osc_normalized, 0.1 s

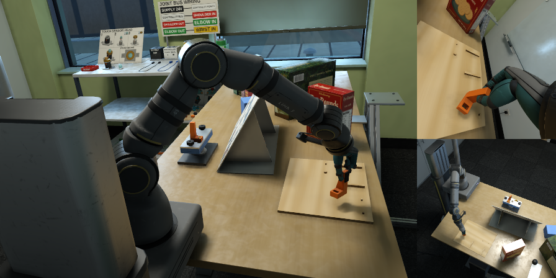R 348 -445 98, 0 0 -100, 79 -61 0, 5, tips 13 27 104, 13 51 105, 5 37 54. Base. Camera -480 -366 586, 86 30 -41, 29 -95 -9

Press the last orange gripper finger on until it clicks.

[0.077, 0.077, 0.144, -0.001, -0.002, -0.012, 1.00, 0.000, 0.000, 0.000, 0.000, 0.000, 0.000, 0.000, 0.000, 0.000, 0.000, 0.000, 0.000]
